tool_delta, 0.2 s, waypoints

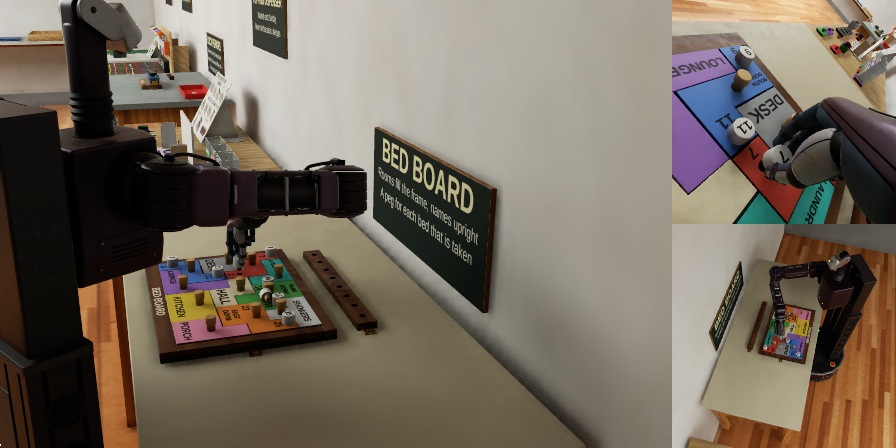R -211 578 1502, -2 100 -2, -52 1 86, 18, tips 12 28 106, 19 58 106, 2 58 106, -8 34 56, -17 33 50. Base. Camera 641, 0 32 95, 100 0 0

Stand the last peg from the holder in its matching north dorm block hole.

R500499501500500495485t500514496i500494499m501493497r500500500l499500500 B500500500
